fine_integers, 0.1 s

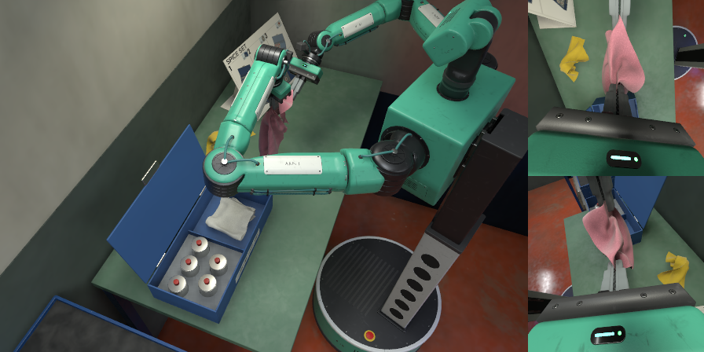R 526 55 1177, -9 81 -58, 99 11 1, 2. L 515 164 1220, 9 -19 -98, -99 4 -10, 2. Base. Camera -140 946 2135, 42 -46 -78, -75 -66 -1
52648,5477,117731,-15425,-17302,-7978,180,51452,16413,122009,21126,-22106,3045,212,0,0,0

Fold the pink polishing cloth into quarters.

52731,4459,119392,-15329,-17948,-7396,0,51382,16943,121397,21148,-20828,3426,0,-2,0,2
